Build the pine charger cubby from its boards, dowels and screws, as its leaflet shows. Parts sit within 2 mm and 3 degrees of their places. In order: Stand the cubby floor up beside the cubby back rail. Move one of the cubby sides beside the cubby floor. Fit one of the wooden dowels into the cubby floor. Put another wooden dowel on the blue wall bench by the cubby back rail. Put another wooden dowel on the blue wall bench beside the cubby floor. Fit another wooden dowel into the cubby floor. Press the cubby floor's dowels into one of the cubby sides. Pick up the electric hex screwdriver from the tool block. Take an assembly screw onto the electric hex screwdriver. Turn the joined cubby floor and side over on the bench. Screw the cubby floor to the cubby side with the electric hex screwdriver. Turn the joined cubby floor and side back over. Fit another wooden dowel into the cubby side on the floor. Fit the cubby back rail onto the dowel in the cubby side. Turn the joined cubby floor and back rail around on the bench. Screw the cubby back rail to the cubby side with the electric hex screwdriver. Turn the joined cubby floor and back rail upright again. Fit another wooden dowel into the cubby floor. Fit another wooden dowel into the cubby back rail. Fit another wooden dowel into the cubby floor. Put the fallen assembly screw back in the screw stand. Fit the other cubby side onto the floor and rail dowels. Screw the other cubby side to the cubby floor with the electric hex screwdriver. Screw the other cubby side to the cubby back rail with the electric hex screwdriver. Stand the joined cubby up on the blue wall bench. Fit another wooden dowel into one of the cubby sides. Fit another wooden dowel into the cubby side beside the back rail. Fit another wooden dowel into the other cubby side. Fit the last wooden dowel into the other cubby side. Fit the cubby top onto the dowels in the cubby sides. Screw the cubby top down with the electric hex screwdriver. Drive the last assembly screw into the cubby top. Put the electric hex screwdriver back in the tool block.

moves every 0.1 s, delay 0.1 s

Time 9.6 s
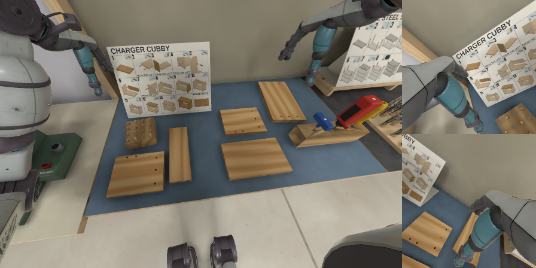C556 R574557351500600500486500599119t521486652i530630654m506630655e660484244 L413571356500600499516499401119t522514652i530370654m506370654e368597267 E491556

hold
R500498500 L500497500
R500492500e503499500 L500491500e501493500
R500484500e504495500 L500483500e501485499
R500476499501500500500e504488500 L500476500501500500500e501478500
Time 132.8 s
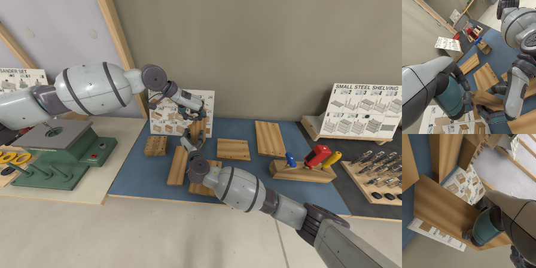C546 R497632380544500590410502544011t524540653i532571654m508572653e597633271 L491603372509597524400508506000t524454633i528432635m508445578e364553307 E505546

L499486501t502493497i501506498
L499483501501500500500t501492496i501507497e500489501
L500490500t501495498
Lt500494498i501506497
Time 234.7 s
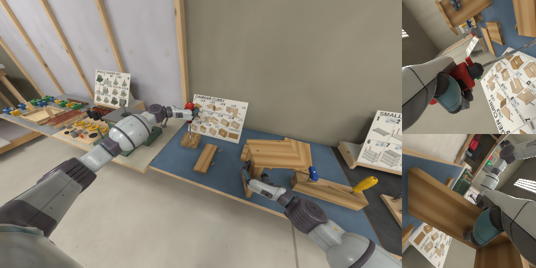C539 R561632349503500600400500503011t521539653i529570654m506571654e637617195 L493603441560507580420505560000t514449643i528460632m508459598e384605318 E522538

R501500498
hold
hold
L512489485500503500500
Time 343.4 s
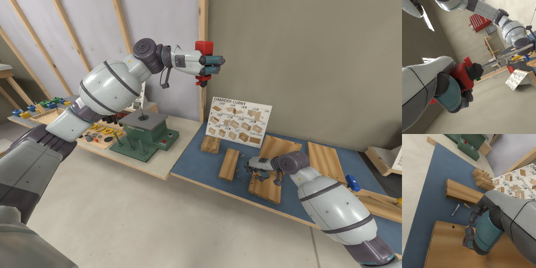C539 R575663357508600503436503577003t524541634i527575636m509554593e622625231 L518525376592504539461512591000t513445641i527462631m508457597e376575327 E522538

hold
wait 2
Rt500502500i500498500
Rt500505500i501495500
hold
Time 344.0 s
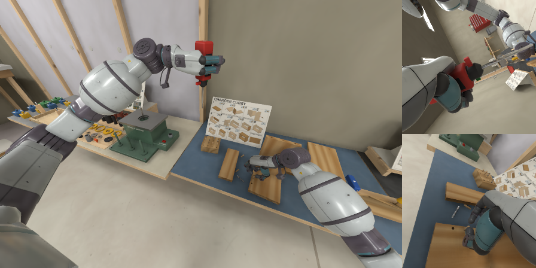C539 R575662357502600497436504577002t524542634i527574636m509554593e622624235 L518525376592504539461512591000t513445641i527462631m508457597e376575327 E522538

Rt500504500i501495500
Rt499504500i500495500
Rt500499499i500499499
Rt501504497i501496497m500500498
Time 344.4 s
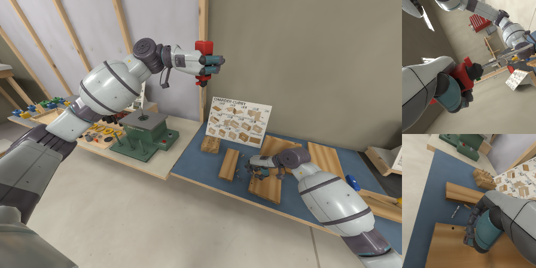C539 R575662357502600497436504577000t524546634i528568636m509554593e622624235 L518525376592504539461512591000t513445641i527462631m508457597e376575327 E522538

R500503499t502512492i502489492m500500496
R500506499t503522488i504480488
R500510499t504523487i505479487m500500496
R500514499m500500496
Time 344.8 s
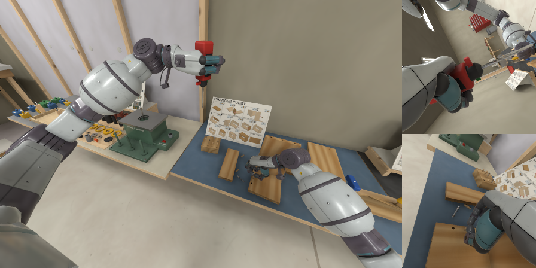C539 R575663357502600497436504577000t524547633i528567635m509554589e622624235 L518525376592504539461512591000t513445641i527462631m508457597e376575327 E522538

R500517498m500500496
R501520498m500500496
Rm500500496
R501517498
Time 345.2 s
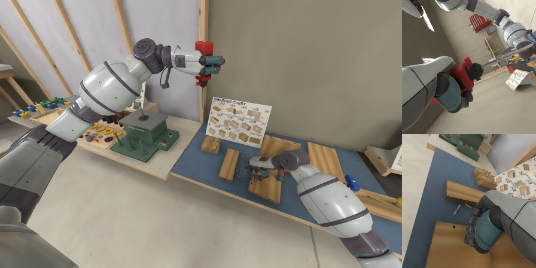C539 R575665358502600498436503577000t524547632i528567634m509554584e621625235 L518525376592504539461512591000t513445641i527462631m508457597e376576328 E522538

Rm500500496
hold
hold
R500506498m500501498
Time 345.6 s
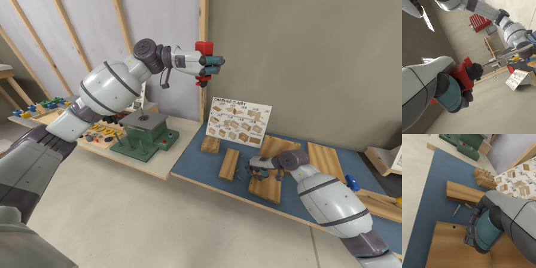C539 R575665358502600498436503577000t524547632i528567634m509555580e621625235 L518525376592504539461512591000t513445641i527462631m508457597e376576328 E522538

R500495499
R500482499
R500472499
R499476499
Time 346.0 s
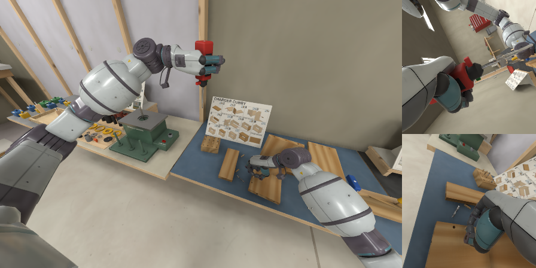C539 R575660356502600496436504577000t524547634i528566635m509556578e621624234 L518525376592504539461512591000t513445641i527462631m508457597e376575327 E522538

R498488499
hold
Rt504524484
hold
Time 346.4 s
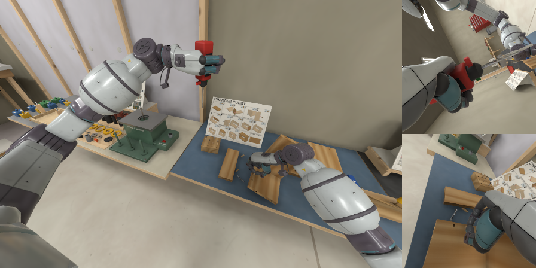C539 R575656357502600497436504577000t524547634i528566635m509556578e623622236 L518525376592504539461512591000t513445641i527462631m508457597e376575327 E522538

hold
R501500499
hold
hold
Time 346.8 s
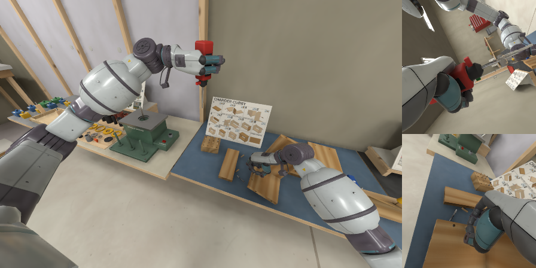C539 R575656357502600497436504577000t524547634i528566635m509556578e623622236 L518525376592504539461512591000t513445641i527462631m508457597e376575327 E522538

hold
R501504500
R501508500
R500510499
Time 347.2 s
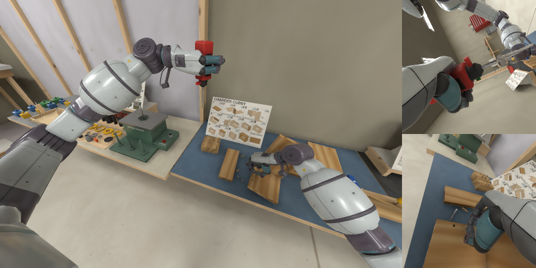C539 R575657357502600497436504577000t524547634i528566635m509556578e623622236 L518525376592504539461512591000t513445641i527462631m508457597e376575327 E522538

R500509500
R500508500
R500508500
R500509500
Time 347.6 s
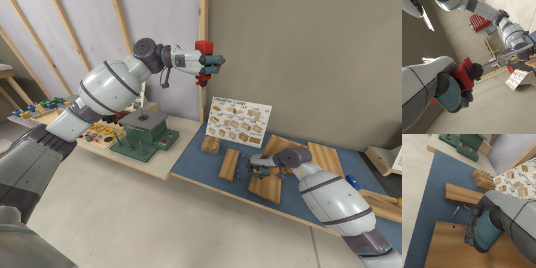C539 R575661357502600497436504577000t524547634i528566635m509556578e622624235 L518525376592504539461512591000t513445641i527462631m508457597e376575327 E522538

R500509500
hold
hold
R501501499
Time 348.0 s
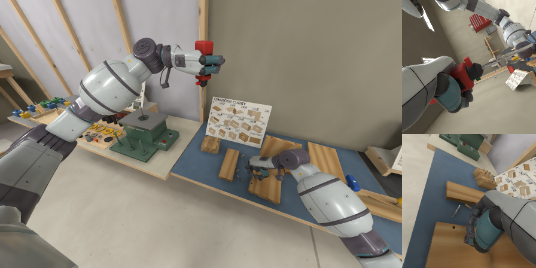C539 R575664357502600497436504577000t524547634i528566636m509556578e621625235 L518525376592504539461512591000t513445641i527462631m508457597e376575327 E522538

Rt504522486i504481487
R500502500
Rt504522487
Rt503516490i503487491m500500503
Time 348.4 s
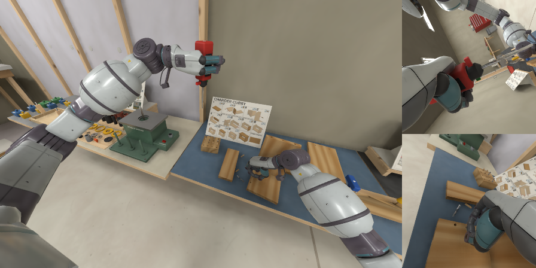C539 R575664357502600497436504577000t524550632i528563634m509556578e621625234 L518525376592504539461512591000t513445641i527462631m508457597e376575327 E522538

Rt501502497i500501498m500498508
Rt500491501i498512501m500499509
Rt500489501i498513502
Rt500491502m500500503
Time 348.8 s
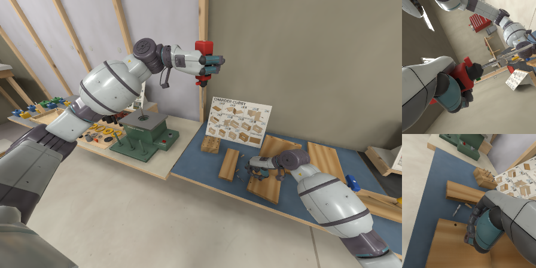C539 R575664357502600497436504577000t524547632i528569633m509554586e621625234 L518525376592504539461512591000t513445641i527462631m508457597e376575327 E522538

R500500499i499507502m500500503
Ri500502501m500500505
hold
Ri500499500
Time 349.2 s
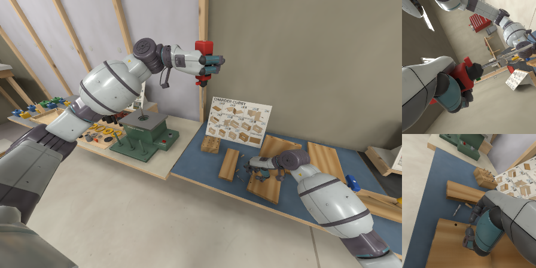C539 R575664357502600497436504577006t524540633i526578636m509554591e621625234 L518525376592504539461512591000t513445641i527462631m508457597e376575327 E522538

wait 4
R500499500
R500495500e503496500
R500489500e504494501
R500486500e504494502
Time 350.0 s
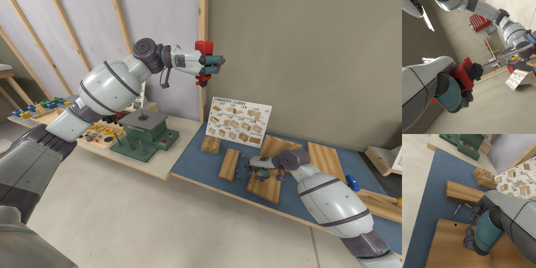C539 R575664357502600497436504577005t524540634i526577636m509554592e621624234 L518525376592504539461512591000t513445641i527462631m508457597e376575327 E522538

R499486500
R500486500
R500485500
R500490499
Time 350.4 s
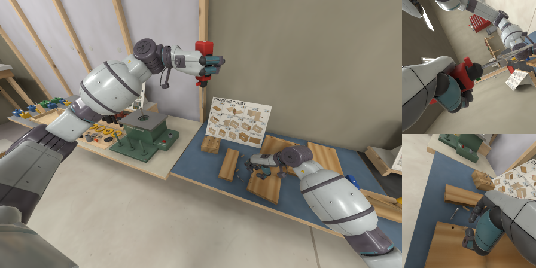C539 R575658357502600497436504577005t524540634i526577636m509554592e623623236 L518526376592504539461512591000t513445641i527462631m508457597e376575327 E522538

hold
hold
hold
R500481500
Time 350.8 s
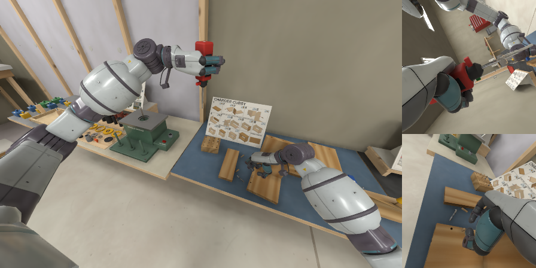C539 R575656357502600497436504577005t524540634i526577636m509554592e623622236 L518526376592504539461512591000t513445641i527462631m508457597e376576327 E522538

R500465500t500503499i500497499m500500499
R500468500t500501500i500498500m500500501
Rt500502499i500498499m499500500
R500500500500500500500t501504498i501496498m500500497
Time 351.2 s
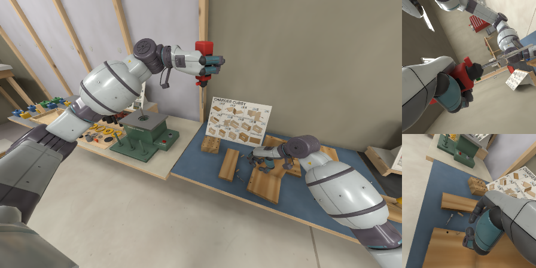C539 R575646357502600497436504577003t524541633i527575635m509554593e625619238 L518526376592504539461512591000t513445641i527462631m508457597e376575327 E522538

Rt500501500i500500501m499500500
Ri500501501m500500501
Rt500494506i499506506m500501504
Rt500480517i498523518m499507528
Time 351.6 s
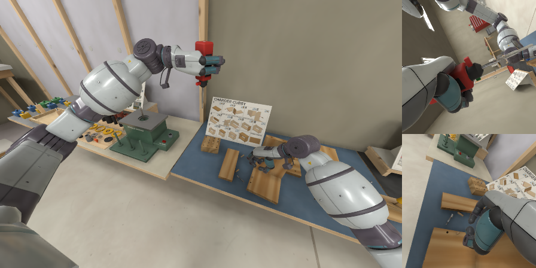C539 R575646357502600497436504577001t524543633i527575636m508554592e625619238 L518526376592504539461512591000t513445641i527462631m508457597e376575327 E522538

Rt501460520i497541519m498535553
Rt497457514i502546511m497565555
Rt498466504i505529502m499561534
Rt498480499m500539510
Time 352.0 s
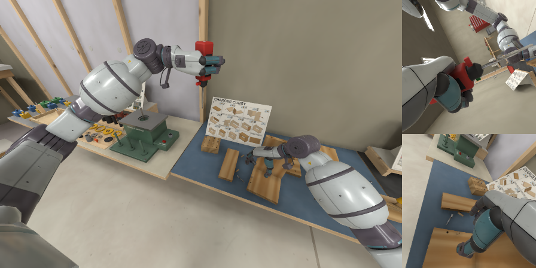C539 R575646357502600497436504577089t523501654i525621655m506599651e625619238 L518526376592504539461512591000t513445641i527462631m508457597e376575327 E522538

Rt499490498i503505498m500520500
hold
Rm500507500
hold
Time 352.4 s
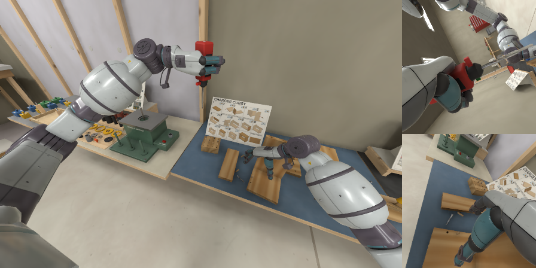C539 R575646357502600497436504577119t522487652i529625655m506629654e625619238 L518526376592504539461512591000t513445641i527462631m508457597e376575327 E522538

hold
R487501497504496497500t499506501i500502499m500499500
R473503494508491495500t499509502i500499500m500495500
R465505492511488494500t500509501i500499499m500492500
R466505493511488494500m500490500
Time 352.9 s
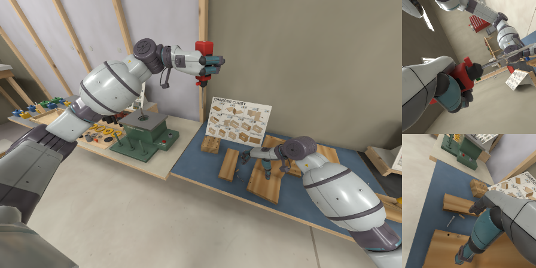C539 R570646356506600503432502573114t521491653i529622656m506629655e624620237 L518526376592504539461512591000t513445641i527462631m508457597e376575327 E522538

R466505493511488494500m500495500
R466505493511488493500m500496500e495506497
R467506493511488493500i501507498m500500499e496506497
R467504493511488494500t500505501m500499500
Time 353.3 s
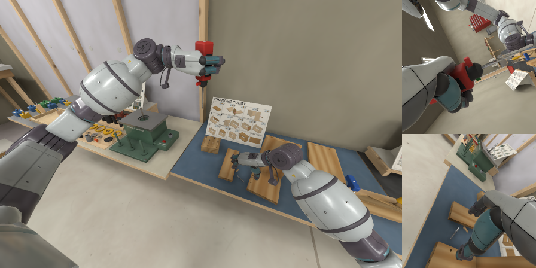C539 R556649354513597519420499561102t522497653i529618657m506621655e621624236 L518526376592504539461512591000t513445641i527462631m508457597e376576327 E522538

R467505493510488494500t499500500i500508498
R467505493511488494500t500499500i500503498
R467506493511488494500
R469506493510488494500t500499500i500499499
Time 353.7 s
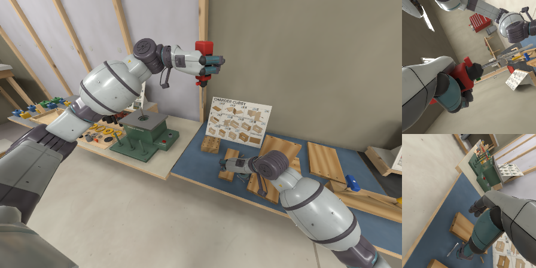C539 R543650353518591536411499546104t521498653i530624655m506620654e619627235 L518525376592504539461512591000t513445641i527462631m508457597e376575327 E522538

R481503496i500497500e497502501
R493501498502497499500t500505501i500498501m500498500
Rt500500499i500499500m500499500
Rt500501500i500499500
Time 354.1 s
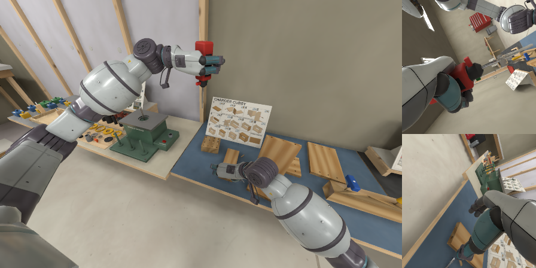C539 R535652351518587546407501536102t521497654i530621655m506619655e617629235 L518525376592504539461512591000t513445641i527462631m508457597e376575327 E522538

R500499500500499500500t500504500i500496500m500499500
R500498500500493498500t500498500i500499500m500501500
R500496499499486496500t500498500
R501494499498481495500m500501500
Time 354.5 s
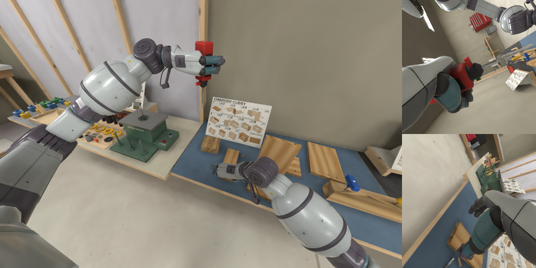C539 R534652351517586547405501532098t522500654i530618655m506618655e618628236 L518526376592504539461512591000t513445641i527462631m508457597e376575327 E522538

R501495499498480496500
R501495499498481496500
R500495498497481495500
R500494499497481495500
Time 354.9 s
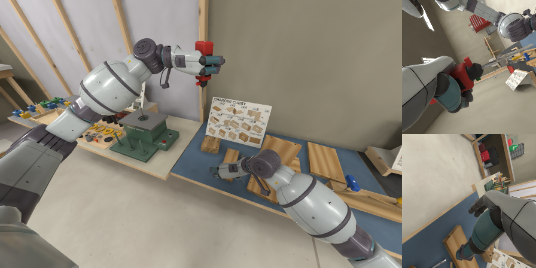C539 R534649351509587549400508505102t521497653i530619655m506619655e622620241 L518526376592504539461512591000t513445641i527462631m508457597e376575327 E522538

R501494500498481495500
R501495499498481495500
R500495499498481495500
R500495500497481495500
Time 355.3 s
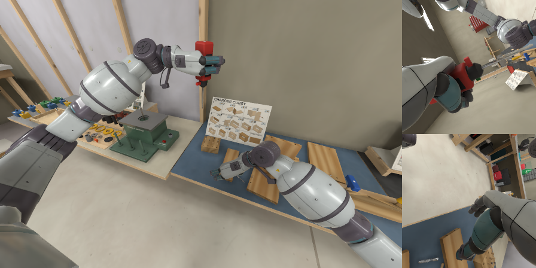C539 R534647350502588548404514478102t521497653i530619655m506619655e623614248 L518526376592504539461512591000t513445641i527462631m508457597e376575327 E522538

R500495500497481495500
R500494500498481495500
R501495500498481494500
R500495500498481494500
